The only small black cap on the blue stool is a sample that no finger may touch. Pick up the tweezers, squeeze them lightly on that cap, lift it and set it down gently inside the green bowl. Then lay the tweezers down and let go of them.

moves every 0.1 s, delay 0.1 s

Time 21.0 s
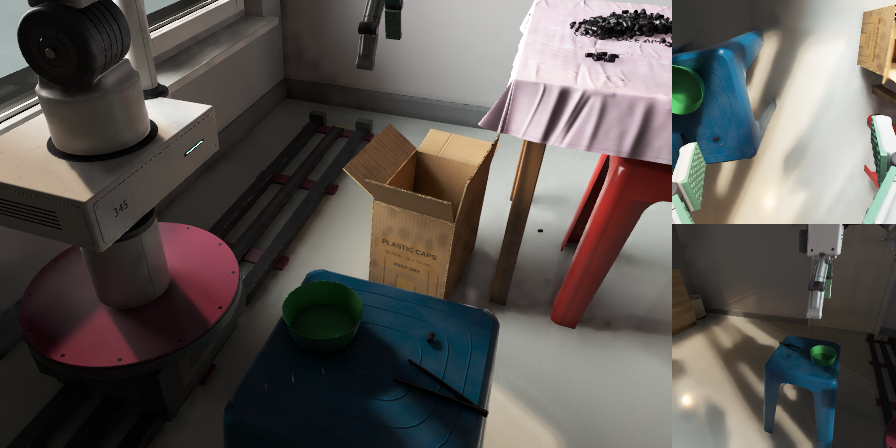C536 R513569456500600500534500594126e398460476

hold
B500496500
B500486500
B500471500
B500457500
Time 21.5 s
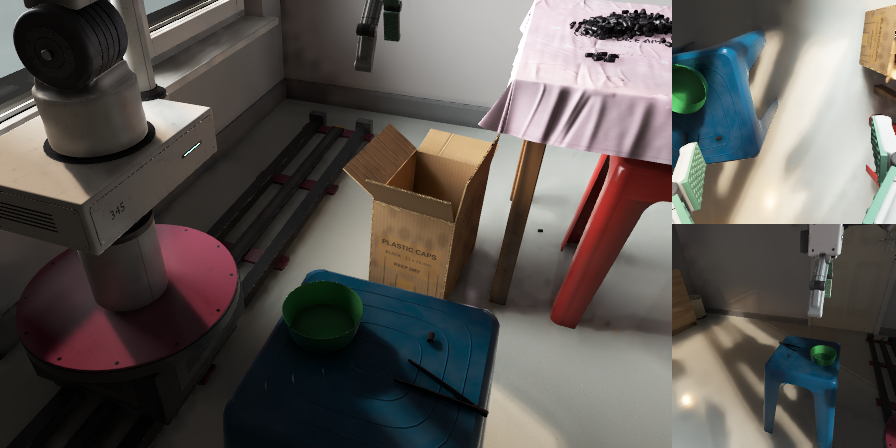C536 R511570451500600500534500594126e396460471

B500447500
B500441500
B500438500
B500438500
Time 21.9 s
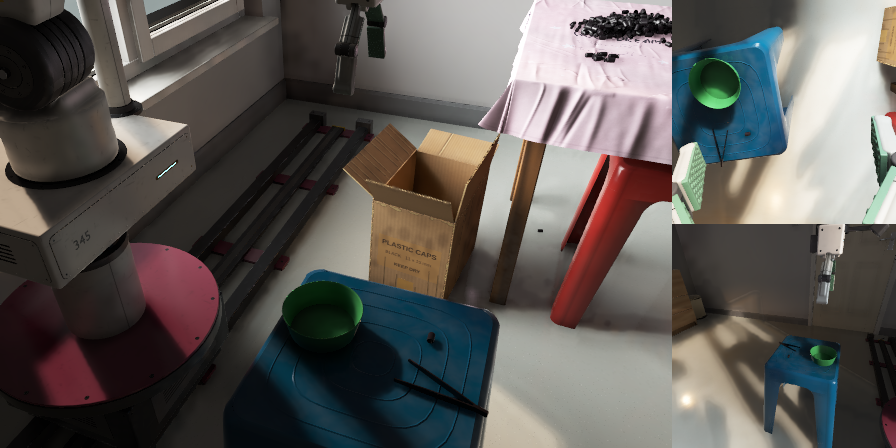C536 R501570425500600500534500594126e388460448

B500443500
B500451500
B500463500
B500476500
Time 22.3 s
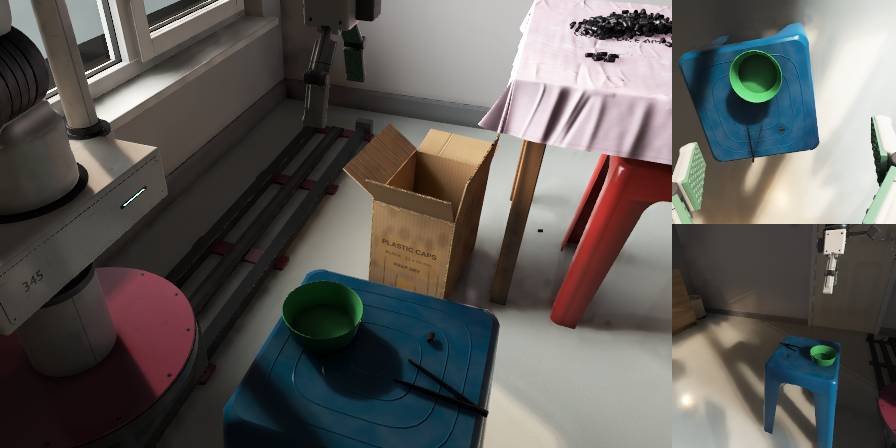C536 R495569407500600500534500594126e380460428

B500490500
hold
hold
hold
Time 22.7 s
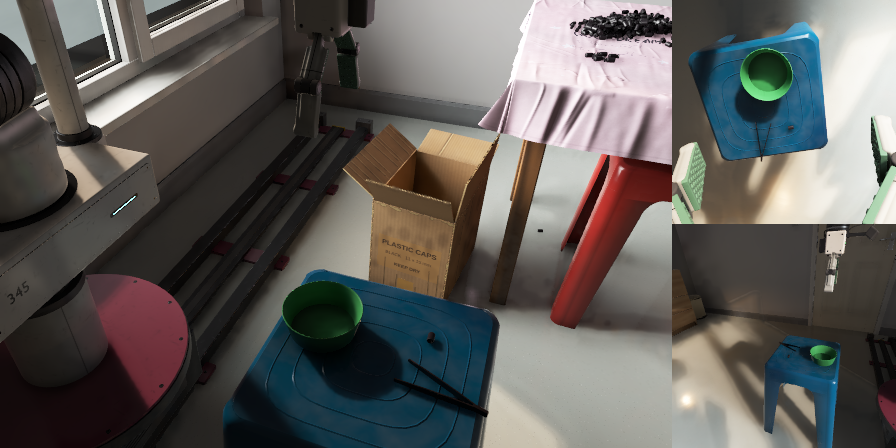C536 R494570406500600500534500594126e380460426

hold
hold
R503505497500493500460
R507511493500486500460
R512520487500476500460
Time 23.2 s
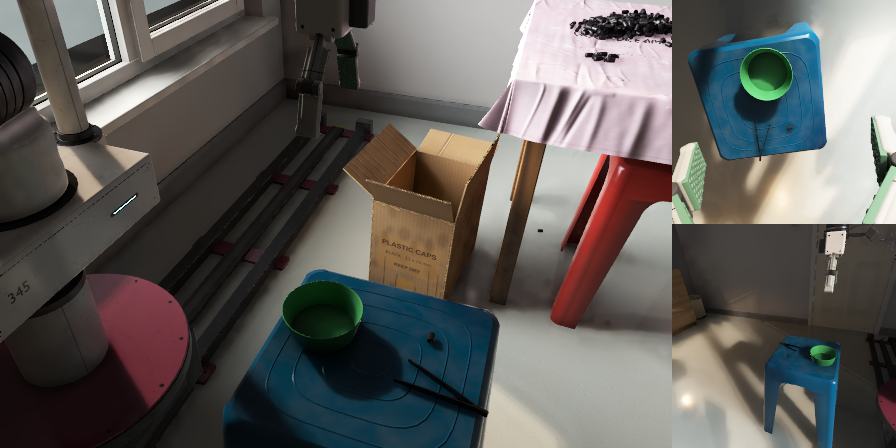C536 R495571405500600500528500596118e381460425

R516526483500470499460
R519531480500463499460
R521533479500459499460
R522534477500457499464
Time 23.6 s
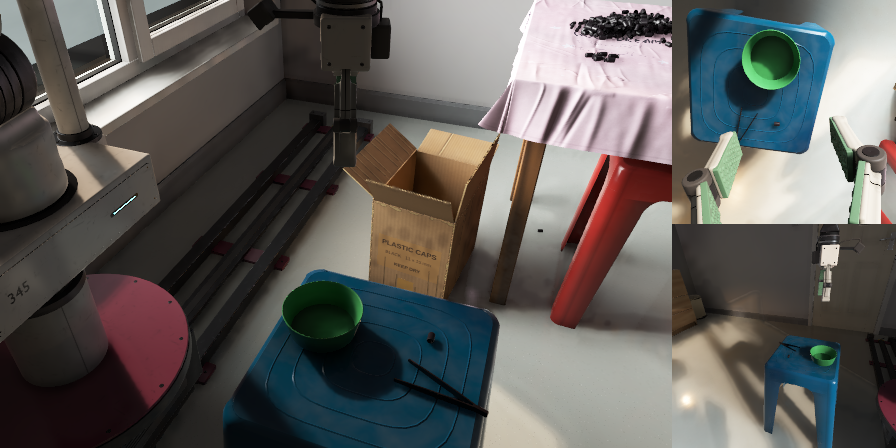C536 R501580399501600500490500600062e392461423

R522535477500457499500
R522536477500456499500
R522536477500456499500
R522536477500456499500
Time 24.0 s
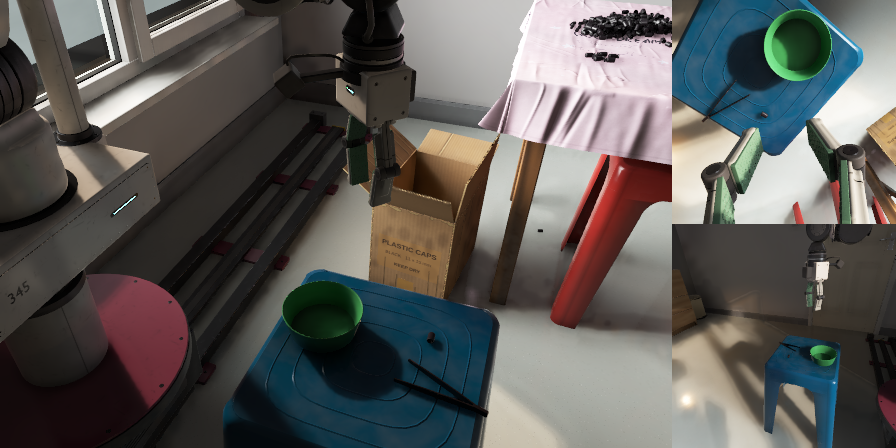C536 R508592392501600501444500583041e405465418

R522536477500456499500
R522536477500456499500
R523535477500456499500
R522535477500456500500
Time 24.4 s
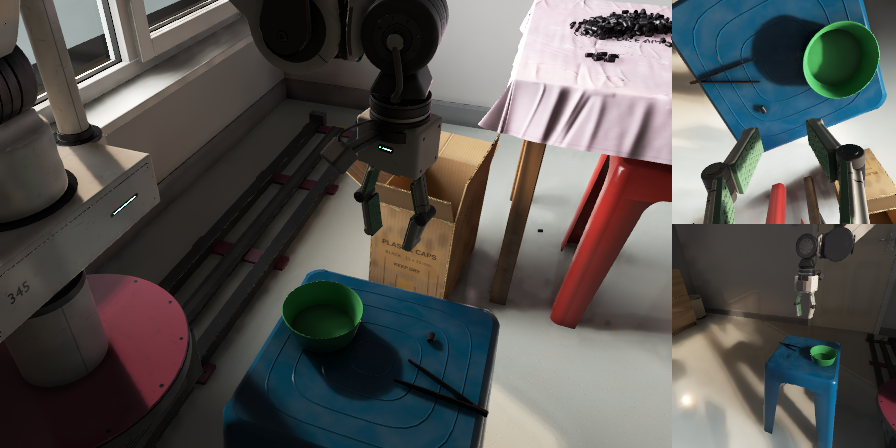C536 R517605383501600503409500541041e419471412

R522535477500456500500
R522536477501456500500
R522536477501456500500
R522537477501456500500
